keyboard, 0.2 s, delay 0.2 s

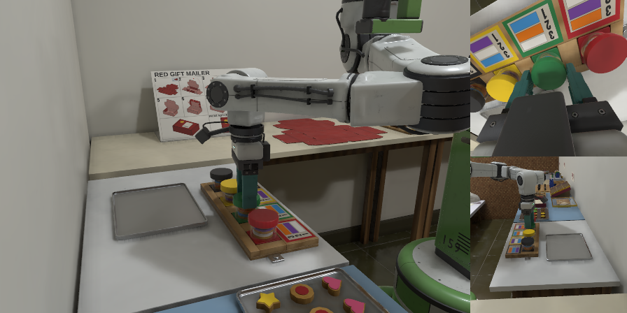R 21 307 710, 0 100 -1, 15 -1 -99, 57. Base. Camera 372, 0 30 96, 100 1 0

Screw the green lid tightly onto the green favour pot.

> e3 x2
